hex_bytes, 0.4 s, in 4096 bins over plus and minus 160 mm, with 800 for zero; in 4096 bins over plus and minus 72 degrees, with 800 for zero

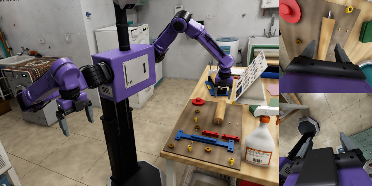R -261 391 609, 0 100 0, -68 0 -73, 94. L 453 543 1053, 0 100 0, 90 0 -44, 65. Base. Camera 661, -4 42 91, 100 9 0

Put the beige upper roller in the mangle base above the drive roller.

8008008008008008000006647FC9DF800800800500800800800
